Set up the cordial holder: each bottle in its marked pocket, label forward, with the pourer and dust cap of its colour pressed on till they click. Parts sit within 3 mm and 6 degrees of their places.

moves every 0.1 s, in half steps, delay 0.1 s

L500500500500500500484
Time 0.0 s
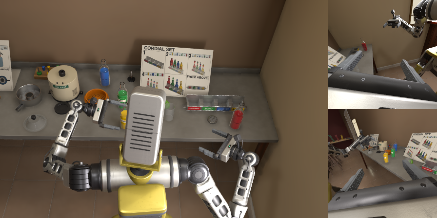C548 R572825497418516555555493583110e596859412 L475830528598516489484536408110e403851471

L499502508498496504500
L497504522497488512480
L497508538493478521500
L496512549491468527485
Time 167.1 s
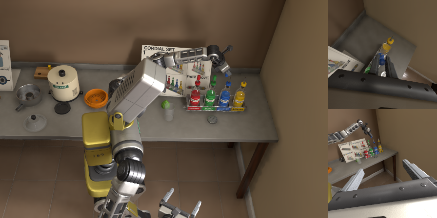C548 R547825425548516586588493452110e464859393 L612828613555581523538500408017e514809604

L498502501
hold
hold
L498500501
L496500501
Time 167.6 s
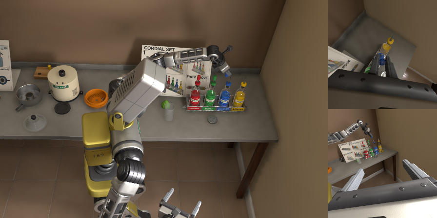C548 R547825425548516586588493452110e464859393 L612829613555581523539500408017e514809604

hold
hold
hold
L519504508
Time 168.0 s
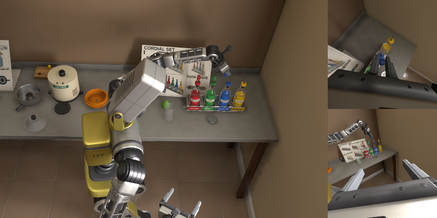C548 R547825425548516586588493452110e464859393 L611829614555581523539500408017e514809605

L537508514500502500500
L537518512
L525524509500500500500
L512528506
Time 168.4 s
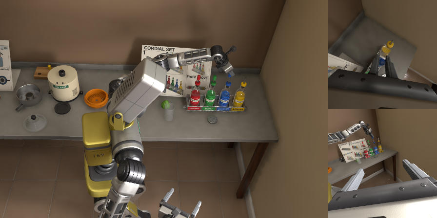C548 R547825425548516586588493452110e464859393 L618832616554581522538500407017e519808601

L504528502
L500528500
L500528500
L500526500
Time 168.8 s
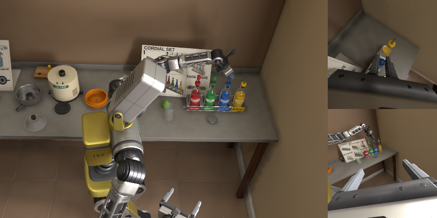C548 R547825425548516586588493452110e464859393 L619838616554581522538500407017e519811600

L500524500
L498526501
hold
hold
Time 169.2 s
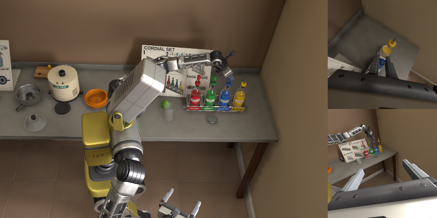C548 R547825424548515586588493452110e464859393 L619839616556580522538500407017e518812601

L500514500
L500506500499500506515
L500504500500500503505
hold
L498496501500500500507
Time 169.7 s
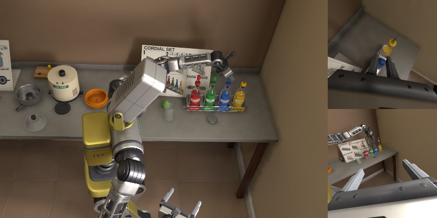C548 R547825425548516586588493452110e464859393 L619840616555581522538500407022e519812600

hold
hold
L499498498
L488482494
L475464491
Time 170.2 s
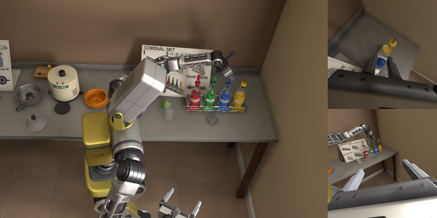C548 R547825425548516586588493452110e464859393 L619839616554581522538500407029e519812601

L454450493
L433450499
L410466515
L394488533
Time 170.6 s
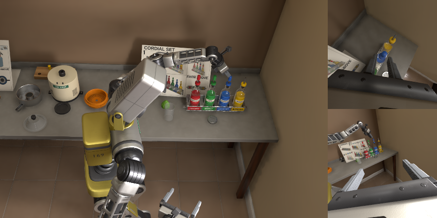C548 R547825425548516586588493452110e464859393 L609830615555581523538500408029e511810607

L385502545498498501500
L383508546
L383508546
L385508547498498501500
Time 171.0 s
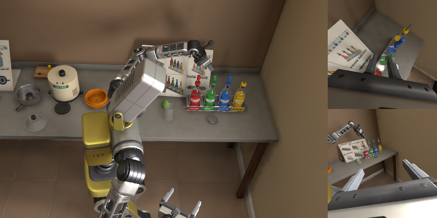C548 R547825425548516586588493452110e464859393 L585829623555581523539500408029e488810617

L386508546
L386510546
L386508546
L385508545501498502500e382456473
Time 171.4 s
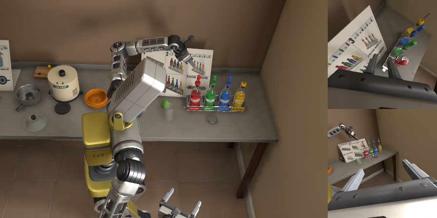C548 R547825425548516586588493452110e464859393 L560830633554581523540500408029e461804620

L385508545e393464464
L388508545498498501500
L395506544
L407506537
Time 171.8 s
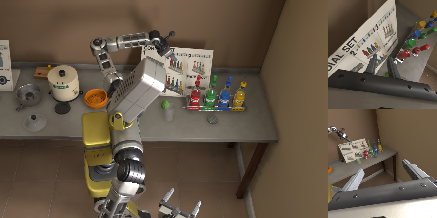C548 R547825425548516586588493452110e464859393 L535832643554581524541500409029e436796612

L430504527
L454504519
L477502510
L495502504500498500500
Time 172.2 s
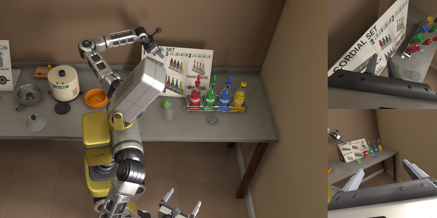C548 R547825425548516586588493452110e464859393 L520833649554581524541500409029e425793605

L500500500
L500500500
B498500501
B491500505
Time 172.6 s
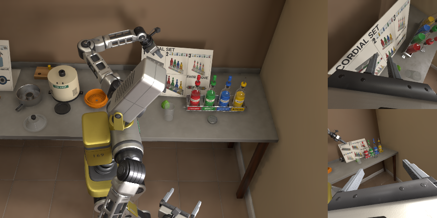C548 R547825425548516586588493452110e464859393 L519833650553581525542500409029e425793604

B478500514
B463499524
L493498501 B450499531
R497498500 B444498535
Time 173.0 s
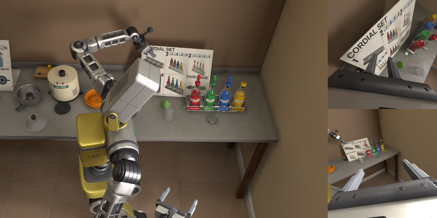C548 R543826426546516588589493455110e459859391 L509833650552581526544500410029e412793601

B444498536
B449498533
B459499526
B473500517
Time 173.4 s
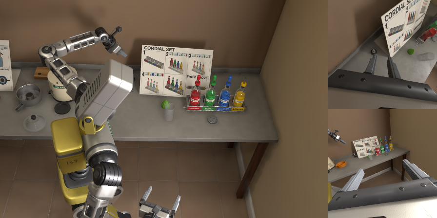C548 R524825428535516592594493465110e447859385 L463833646549581532555500416029e377793588

R503502500 L506502501 B488500508
hold
hold
hold
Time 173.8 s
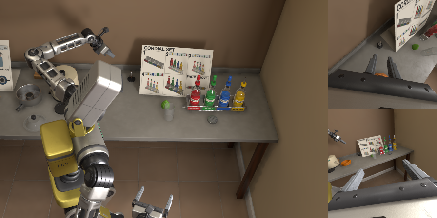C548 R518825428532516593595493468110e443859383 L451833645548581534557500418029e366793583

hold
hold
hold
L483508514500496500500
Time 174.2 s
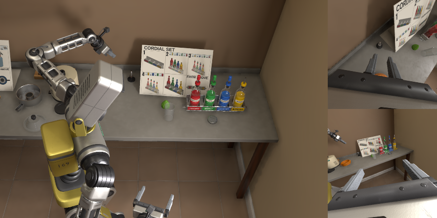C548 R519825428532516593595493468110e443859383 L451833645548581534557500418029e367793584

L459516529500492500500
L434524549500488500500
L415532560500482500500
L397534563500478500500
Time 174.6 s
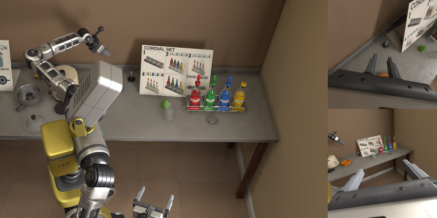C548 R519825428532516593595493468110e443859383 L443836651546581536562500421029e365793582

L389532559500476500500e481512479
L380526551500474500500e480514478
L376522539500472500500e478510472
L371518530501472502500
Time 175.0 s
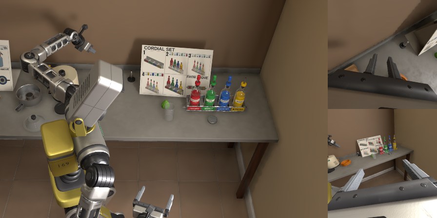C548 R519825428532516593595493468110e443859383 L416844664538581544576499435029e361795577

L369516524501472502500
L368520517500472500500
L371528510500470500500
L373538500500472500500e483522475
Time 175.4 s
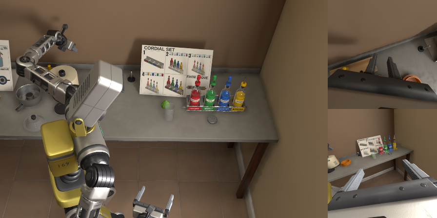C548 R519825428532516593595493468110e443859383 L387848669528581552588499453029e357796571

L377546492501472502500e482528471
L384558482500474500500
L392566476500476500500
L402572473498478501500
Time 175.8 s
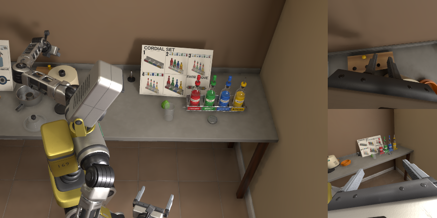C548 R519825428532516593595493468110e443859383 L361859666517581556596499472029e353802565

L417570476500482503500
L443556489501488502500
L467540500500494500500
L487522503
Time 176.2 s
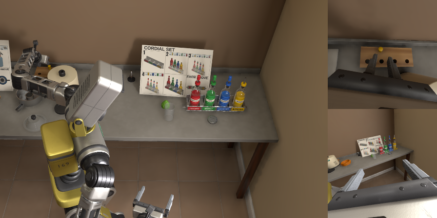C548 R519825428532516593595493468110e443859383 L346873663510581558598500483029e352809562

hold
hold
hold
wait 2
L503498500
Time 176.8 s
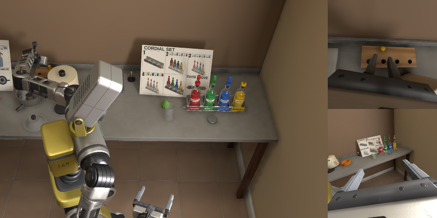C548 R519825428532516593595493468110e443859383 L345874663510581558599500483029e352811563

hold
hold
hold
L502506506500492500500
L504512515500482500500
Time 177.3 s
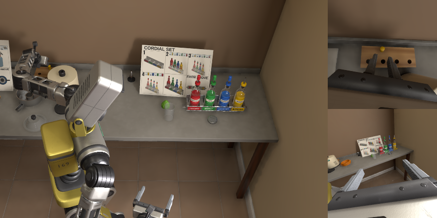C548 R519825428532516593595493468110e443859383 L345874663510581558599500483029e352811563

L507520525500478500500
L508530532500478500500e519506534
L507542538500486500500
L504548540
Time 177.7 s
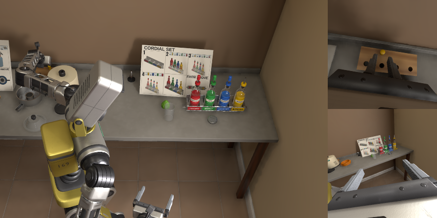C548 R519825428532516593595493468110e443859383 L346879668502581559600500498029e355810568

L502546534
L501538527
L499524518
L499510508
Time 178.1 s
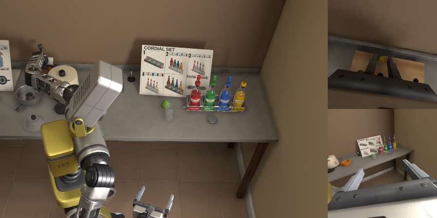C548 R519825428532516593595493468110e443859383 L347888675501581559600499500029e362819577

hold
L500500500
hold
L500500500500500500471
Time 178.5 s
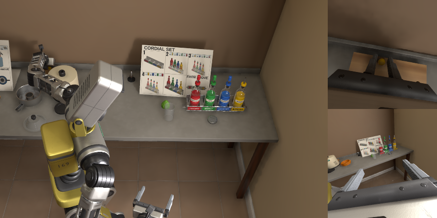C548 R519825428532516593595493468110e443859383 L347890677501581559600500500029e363821578

hold
hold
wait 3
L500478500
L503452500
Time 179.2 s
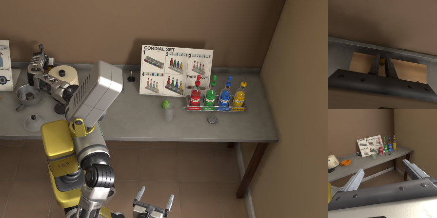C548 R519825428532516593595493468110e443859383 L347890677501581559600500500017e363821578

L515426496500506500500
L531408491500512500500
L558410483500516500500e473440465
L585422476500520500500
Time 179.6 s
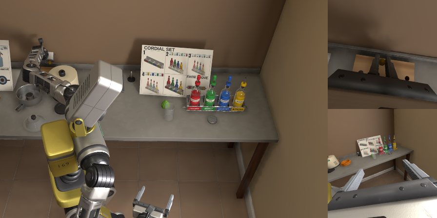C548 R519825428532516593595493468110e443859383 L349878676502581559600500497017e359810575

L605440471500522500500
L614454467500524500500
L616460467499524498500
L618462466499526498500e499474493
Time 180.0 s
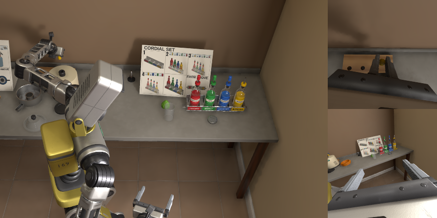C548 R519825428532516593595493468110e443859383 L371861670511581558598501480017e355798569

L618462466499526498500
L618460466500526497500
L618460466499526498500
L618460466500526500500e512486516
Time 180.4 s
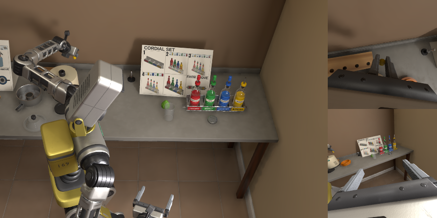C548 R519825428532516593595493468110e443859383 L397852662522581554592500462017e356791568

L617462464500524500500e513494520
L615462465500524500500
L615460465499524498500
L615460465499522498500
